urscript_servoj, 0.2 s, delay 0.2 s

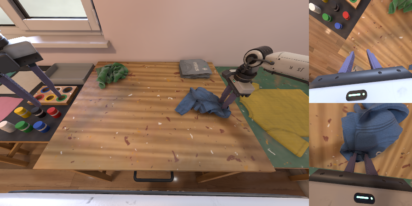R joints 92 52 -104 80 -87 78 -63, 525 -355 848, 0 0 -100, 100 1 0, 31. L joints 97 72 -75 110 100 -110 -95, 392 364 1030, 0 0 -100, 71 -70 0, 49. Torso joints 342. Base. Camera 146 1 1306, 63 1 -77, 1 -100 0
servoj([1.5976, 0.9074, -1.8068, 1.3963, -1.5149, 1.3663, -1.0967]) # right
rq_move(194) # right
servoj([1.6850, 1.2526, -1.3024, 1.9151, 1.7423, -1.9131, -1.6520]) # left
rq_move(157) # left
set_torso([0.342])
set_base([0.000, 0.000, 0.0000])

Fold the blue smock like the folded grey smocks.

servoj([1.6882, 0.9350, -1.8220, 1.4077, -1.4745, 1.4321, -1.1203]) # right
rq_move(193) # right
servoj([1.6865, 1.2519, -1.3017, 1.9137, 1.7433, -1.9150, -1.6522]) # left
set_torso([0.341])
set_base([0.000, 0.000, -0.0001])
